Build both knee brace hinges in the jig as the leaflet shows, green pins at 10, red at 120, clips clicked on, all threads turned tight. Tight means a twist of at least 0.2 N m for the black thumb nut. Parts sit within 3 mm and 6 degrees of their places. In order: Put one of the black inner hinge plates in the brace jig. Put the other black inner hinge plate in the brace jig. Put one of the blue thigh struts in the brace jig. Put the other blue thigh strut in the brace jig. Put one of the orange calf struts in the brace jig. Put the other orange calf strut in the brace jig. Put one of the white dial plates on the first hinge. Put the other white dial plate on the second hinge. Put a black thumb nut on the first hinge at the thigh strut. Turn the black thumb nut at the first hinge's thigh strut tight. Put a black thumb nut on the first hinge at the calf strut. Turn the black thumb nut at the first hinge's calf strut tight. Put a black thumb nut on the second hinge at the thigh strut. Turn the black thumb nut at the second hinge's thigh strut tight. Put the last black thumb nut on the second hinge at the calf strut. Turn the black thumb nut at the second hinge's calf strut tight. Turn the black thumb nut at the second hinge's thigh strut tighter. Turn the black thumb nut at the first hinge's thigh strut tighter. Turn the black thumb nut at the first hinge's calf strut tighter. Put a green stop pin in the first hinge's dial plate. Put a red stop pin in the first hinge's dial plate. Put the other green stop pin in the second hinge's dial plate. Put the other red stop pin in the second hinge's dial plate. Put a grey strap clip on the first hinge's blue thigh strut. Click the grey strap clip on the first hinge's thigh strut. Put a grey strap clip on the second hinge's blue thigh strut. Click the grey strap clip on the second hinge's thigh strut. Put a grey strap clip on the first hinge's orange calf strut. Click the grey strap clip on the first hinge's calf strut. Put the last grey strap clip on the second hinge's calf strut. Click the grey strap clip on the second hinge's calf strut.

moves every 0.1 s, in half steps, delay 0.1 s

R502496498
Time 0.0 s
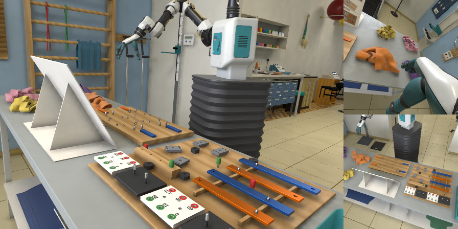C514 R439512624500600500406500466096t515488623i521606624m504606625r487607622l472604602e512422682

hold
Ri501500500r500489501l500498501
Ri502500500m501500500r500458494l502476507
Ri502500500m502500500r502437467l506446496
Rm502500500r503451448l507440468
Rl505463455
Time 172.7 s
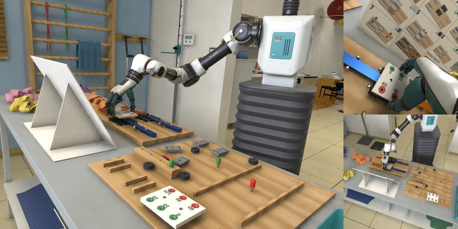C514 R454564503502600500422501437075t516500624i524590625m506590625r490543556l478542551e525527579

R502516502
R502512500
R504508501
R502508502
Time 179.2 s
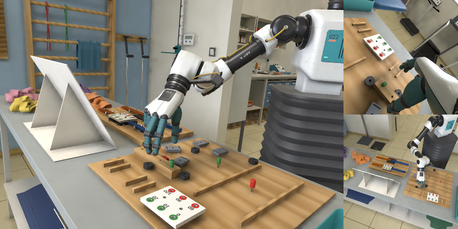C514 R500557401498600498448498415091t515494625i524600626m506600625r490540566l479539560e538525499

hold
R505496485500504500500
R507496462500508500500
R512496433500514500500
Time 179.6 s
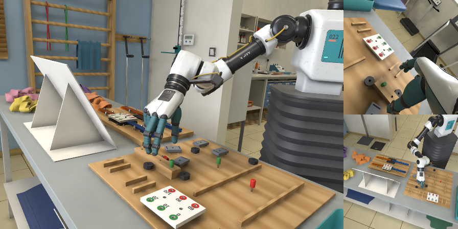C514 R500557400498600498447497415091t515494625i524600626m506600625r490540566l479539560e541528493

R514496412502518500500
R518498399502520500500
R518496397502520500500
R518496399500520500500
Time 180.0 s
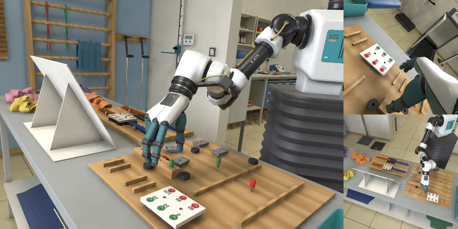C514 R502557385499600499438499421091t515494625i524600626m506600625r490540566l479539560e552533473

R517496401500520500500
R516502418500518500500
R511508437500514502500
R508520466
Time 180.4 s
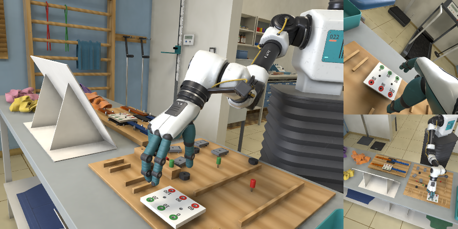C514 R505557365501600500429501430091t515494625i524600626m506600625r490540566l479539560e564525449

R504524487
R500518502
hold
R502498502
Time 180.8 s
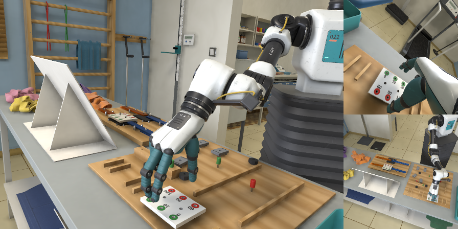C514 R505562361500600500426500432091t515494625i524600626m506600625r490540566l479539560e566523445

hold
hold
R503510504
R505526503
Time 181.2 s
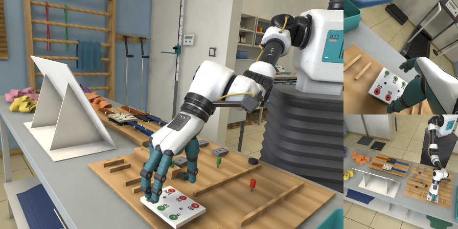C514 R505562361500600500426500432091t515494625i524600626m506600625r490540566l479539560e567523445

R505536503500502498500
R504530501
R502524502
R502518502
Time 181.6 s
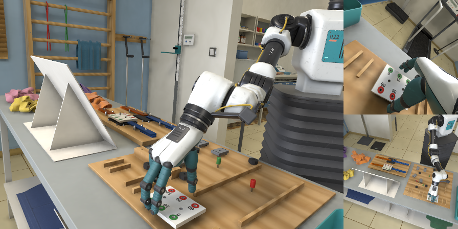C514 R506569361501600500426500433091t515494625i524600626m506600625r490540566l479539560e567523445

hold
R502498502
hold
Rt500504500i500495500m500495500
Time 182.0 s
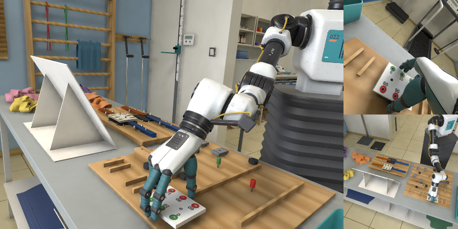C514 R505571361501600500426500433091t515494625i524600626m506600625r490540566l479539560e568523445

hold
Rt500504500i500496500m500495500
Rt500503500i500496500m500495500
Rt500503500i500496500m500495500
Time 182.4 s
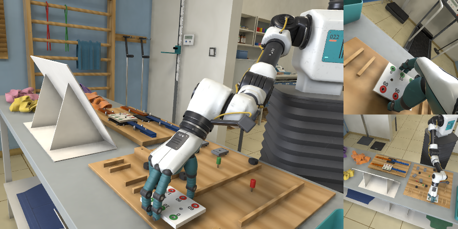C514 R505571361501600500426500433081t515498625i524595626m506594625r490540566l479539560e568523445

Rt500503500i500496500m500495500
Rt500499500i500496500m500501500
Rt500505501i500499500m500498500
Rt500513501i499496500m500495499r500500497l500500498
Rt501520500i499493500m500491499l501500497
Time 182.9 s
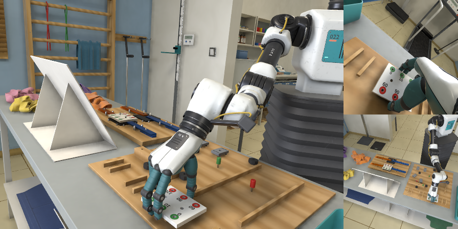C514 R505571361501600500426500433078t515498625i524591625m506592625r490540566l479539560e568524445

Rt501518500r500500497
Ri500491500m500490499r500500497l501501497
R503492504t500517500r500500497
R503486504r500500497l500500498
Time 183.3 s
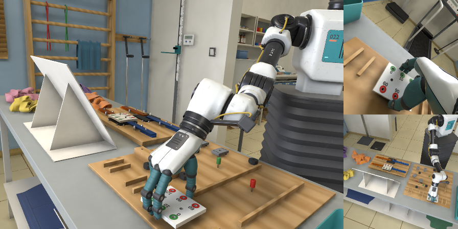C514 R505572361501600500426500433075t515501625i524591625m506591625r490540562l479539556e568524445

R502472502i499492501r500500497l500500498
R502450502
R502434502r500501498l500501498
R502428502
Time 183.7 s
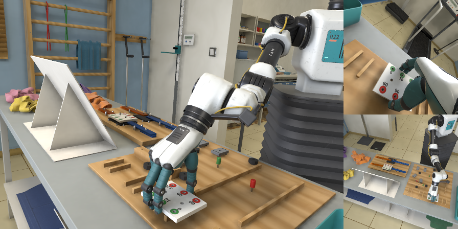C514 R506567361500600500426500433075t515501625i524591625m507591625r491540559l479540553e567523445

R502442502
R502466502r499501499l500501499
hold
hold
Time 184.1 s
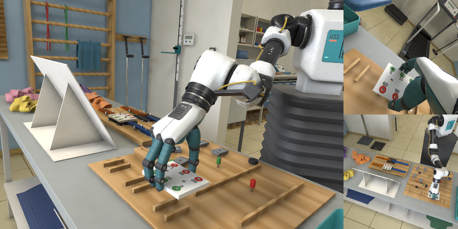C514 R506557361500600500426500433075t515501625i524591626m507591625r490541557l479541552e566522445

Rr500501499l500501499
B496501493
B490502480
B482503464
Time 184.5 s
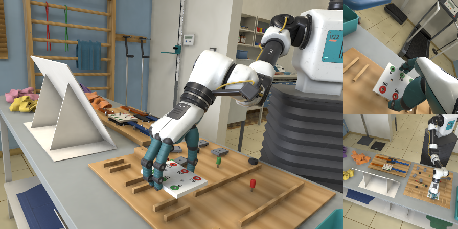C514 R504557363501600500425501434075t515501625i524591626m507591625r490542556l478542551e566522445

B475504451
B468506440
B464507431
B461507425
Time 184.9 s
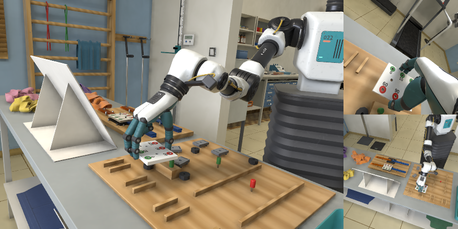C514 R490557397501600500416500446075t515501625i524591626m507591625r490542556l478542551e563522466

B460508422
B460508423
B463508427
B467507435
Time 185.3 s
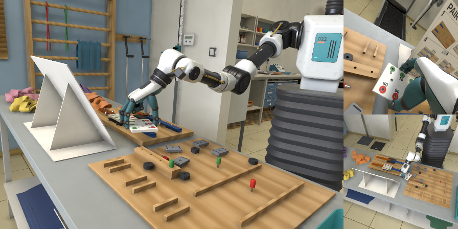C514 R479557449500600499406500466075t515501625i524591626m506591625r490542556l478542551e565522500

B472505445
B477504456
B485503470
B493501486
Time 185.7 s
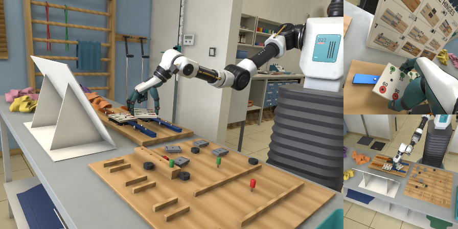C514 R478557486500600499402500480075t515501625i524591626m506591625r490542556l478542551e572522525

hold
hold
hold
hold
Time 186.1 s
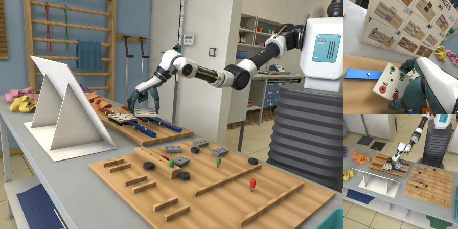C514 R478557488501600500402500481075t515501625i524591626m506591625r490542556l478542551e573522529

R507492503500500502500
R505494503
hold
hold
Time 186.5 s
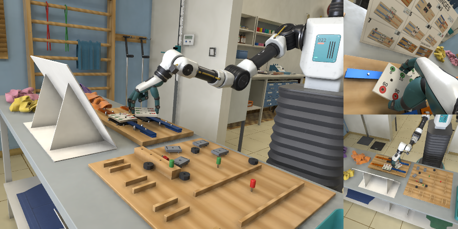C514 R478557489500600500402500481075t515501625i524591626m506591625r490542556l478542551e573522529

R502496520500492500500
R502496542500482500500
R501496573500472500500
R502494589500464500500
